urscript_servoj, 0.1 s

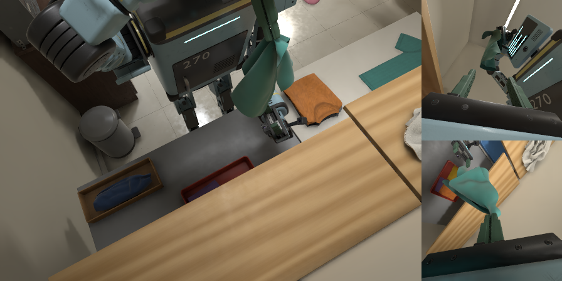R joints 150 13 -73 89 104 -104 -63, 352 0 698, 57 10 -82, 44 80 41, 2. L joints 15 -5 -14 88 153 -86 -93, 353 62 328, -6 -38 92, -99 17 0, 65. Torso joints 500. Base. Camera 610 -234 1045, -35 13 -93, 47 88 -6
servoj([2.6138, 0.2288, -1.2669, 1.5599, 1.8178, -1.8174, -1.0967]) # right
rq_move(251) # right
servoj([0.2608, -0.0907, -0.2357, 1.5391, 2.6744, -1.5042, -1.6183]) # left
rq_move(104) # left
set_torso([0.500])
set_base([0.000, 0.000, 0.0000])

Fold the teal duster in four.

rq_move(248) # right
